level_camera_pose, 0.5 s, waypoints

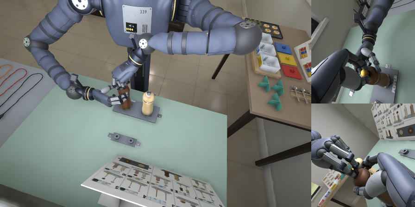R -103 562 439, 86 0 51, 51 -1 -86, 47, tips 15 13 124, 24 75 125, 7 75 125, -10 43 56, -22 41 51. L -101 527 443, 1 100 -1, 89 -1 45, 11, tips 16 -33 124, 25 -59 125, 5 -59 125, -10 -42 57, -22 -41 52. Base. Camera 711, 7 83 55, 100 -9 0
R474640360586500551551499414047t500500500i500500500m500500500r500500500l500500500 L475632361501600499589499545011t500500500i500500500m500500500r500500500l500500500 B500500500

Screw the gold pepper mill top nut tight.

R474640360586500551551500414032t503533492i498483497m499483494l501499501 L475632360500600500598500480000t500483494i498510497m500507497r500499499
